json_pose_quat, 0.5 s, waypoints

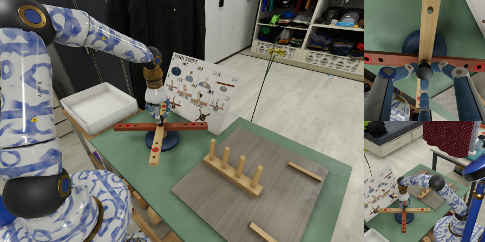R 488 137 948, -1 0 -100, 30 -95 0, 29, tips 0 -22 146, 19 12 146, -20 12 146. Base. Camera 127 -372 1419, 54 56 -63, 70 -72 -4
{"arm": {"position": [0.488, 0.137, 0.948], "rotation": [0.000, 0.988, 0.151, -0.004], "gripper": 0.029, "thumb": [0.000, -0.022, 0.146], "index": [0.019, 0.012, 0.146], "middle": [-0.020, 0.012, 0.146]}, "base": [0.000, 0.000, 0.000]}

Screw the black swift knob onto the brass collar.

{"arm": {"position": [0.488, 0.136, 0.947], "rotation": [0.003, 0.924, -0.382, -0.003], "gripper": 0.014, "thumb": [0.000, -0.008, 0.139], "index": [-0.001, 0.002, 0.135], "middle": [-0.001, 0.001, 0.136]}}
